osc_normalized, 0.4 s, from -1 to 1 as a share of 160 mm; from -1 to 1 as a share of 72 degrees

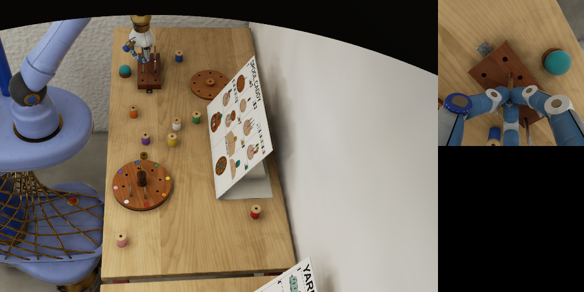R 397 332 119, 0 1 -100, -40 91 1, 3, tips 0 -10 146, 7 4 146, -9 5 146. Base. Camera 482 -1202 1512, 10 62 -78, 100 -6 7

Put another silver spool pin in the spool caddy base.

[0.130, -0.551, 0.030, -0.006, -0.005, 0.000, 1.00, 0.000, 0.000, 0.000, 0.000, 0.000, 0.000, 0.000, 0.000, 0.000, 0.000, 0.000, 0.000]
